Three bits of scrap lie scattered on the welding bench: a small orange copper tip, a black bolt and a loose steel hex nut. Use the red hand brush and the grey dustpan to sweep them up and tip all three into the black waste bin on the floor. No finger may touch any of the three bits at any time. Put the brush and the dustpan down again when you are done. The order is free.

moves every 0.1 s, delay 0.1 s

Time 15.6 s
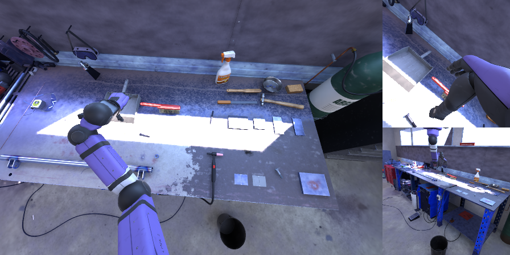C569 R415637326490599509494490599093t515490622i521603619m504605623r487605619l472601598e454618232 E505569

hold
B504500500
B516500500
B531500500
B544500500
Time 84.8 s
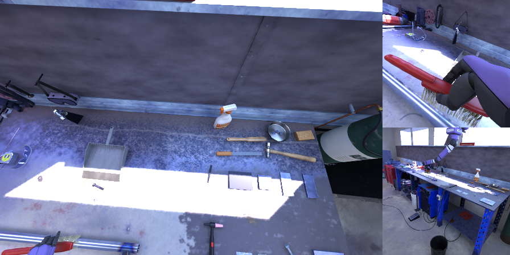C569 R339678174456589505486487598030t515520622i517565623m504564622r488563619l472593603e436618152 E505569

B551500500
B543500500
B533500501
B523500501
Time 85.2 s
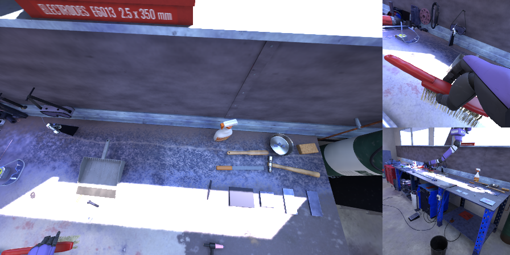C569 R339678174456589505485487598030t515520622i517565623m504564622r488563619l472593603e437618153 E505569

B511500500
hold
hold
hold
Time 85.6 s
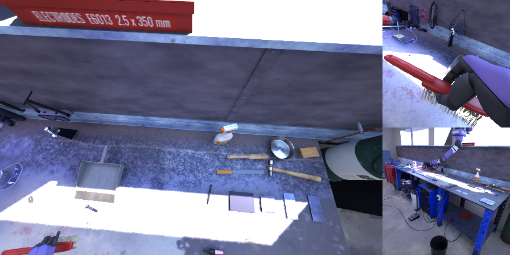C569 R339678174456589505485487598030t515520622i517565623m504564622r488563619l472593603e437618155 E505569

hold
Rt501542481i503476492r499496499
R500503500e500504500
R500510500e500511500
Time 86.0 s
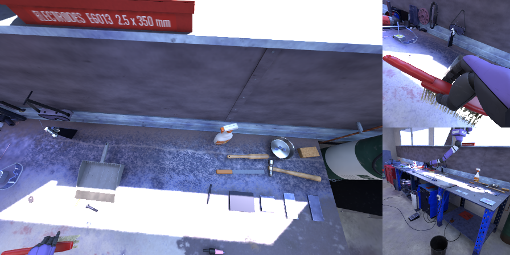C569 R339678174456589505485487598030t514520622i520565623m504564622r488564619l472593603e437618155 E505569

R500518500e500518500
R500521500t505543481i498478492r501493498e500521500
R500520500e500522500
R500514500e500517500
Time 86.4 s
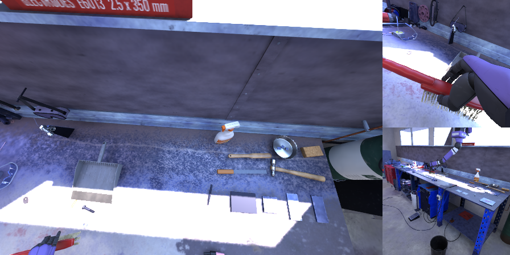C569 R339679174456589505485487598030t511519622i521564623m504564622r487565620l472593603e437617155 E505569

R500506500e500508500
hold
Rt507543481
hold
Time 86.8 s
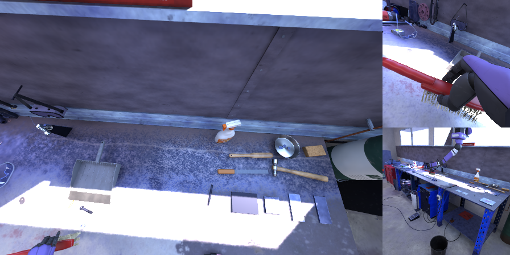C569 R339678174456589505485487598030t512519622i520564623m504564622r487565620l472593603e437618155 E505569

hold
R499507500
R499514501
R500520501
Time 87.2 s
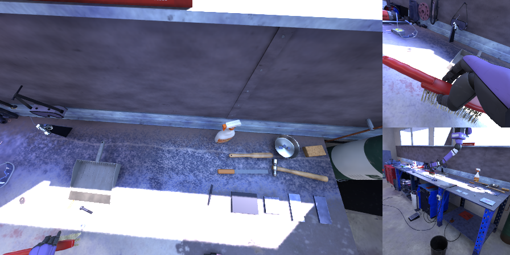C569 R338681174456589505485487598030t513519622i520565623m504564622r488564620l472593603e436618155 E505569

R499522503500501500500
R499518510
R498511520500502500500
R499506527500503500500t507543481
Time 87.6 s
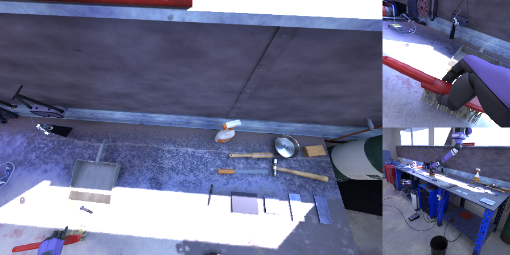C569 R338689177456589506486487598030t513519622i520565623m504564622r488564620l472593603e434616155 E505569

R497501529
R499499530500502500500
R501500530500503500500
R499499527500503500500i501476492m501488495r500497499
